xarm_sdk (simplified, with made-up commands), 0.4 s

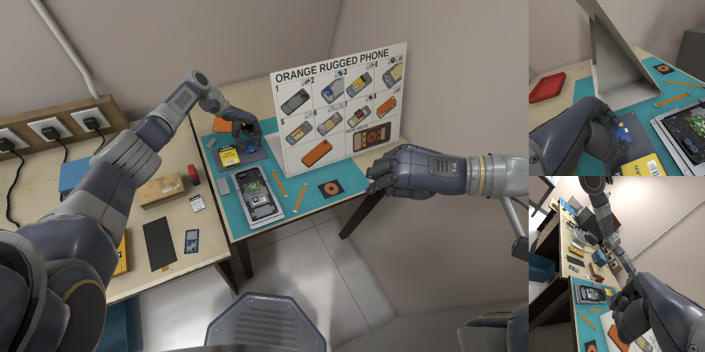R 350 -173 221, 23 40 -89, 11 90 43, 0, tips 21 44 80, 17 48 124, 6 43 74, -10 40 66, -22 39 60. L 606 107 28, -37 -21 -91, -47 88 -1, 19, tips 15 -23 124, 15 -71 126, 6 -43 74, -10 -40 66, -21 -39 60. Base. Head 6 56. Camera 104 7 604, 55 6 -83, 11 -99 0
right.set_servo_cartesian([349.6, -172.5, 221.4, 154.3, 9.2, 168.6])
right.set_gripper_position(0)
right.move_thumb(21.2, 44.1, 80.3)
right.move_index(17.4, 47.5, 124.1)
right.move_middle(5.8, 43.4, 74.1)
right.move_ring(-10.2, 40.3, 66.0)
right.move_little(-22.3, 38.7, 59.9)
left.set_servo_cartesian([606.2, 107.2, 27.6, -179.4, -24.9, -151.9])
left.set_gripper_position(171)
left.move_thumb(15.2, -22.9, 124.1)
left.move_index(15.0, -71.0, 125.6)
left.move_middle(6.4, -43.4, 74.4)
left.move_ring(-9.8, -40.1, 66.1)
left.move_little(-21.4, -39.2, 59.9)
base.move(0.0, 0.0, 0.0)
head.move(6.1, 56.1)

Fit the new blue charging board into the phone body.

right.set_servo_cartesian([349.4, -172.5, 221.6, 154.3, 9.2, 168.6])
right.move_thumb(21.2, 43.9, 80.7)
right.move_index(17.4, 47.6, 124.1)
right.move_middle(5.8, 42.9, 74.6)
right.move_little(-22.3, 38.7, 59.8)
left.set_servo_cartesian([605.8, 107.0, 21.4, -179.4, -24.9, -151.9])
left.set_gripper_position(175)
left.move_thumb(15.2, -22.5, 124.1)
left.move_index(14.8, -71.3, 125.6)
left.move_middle(6.5, -43.5, 74.2)
left.move_ring(-10.0, -40.2, 65.6)
left.move_little(-21.1, -39.2, 60.1)
base.move(0.1, 0.0, 0.0)
head.move(5.9, 56.0)
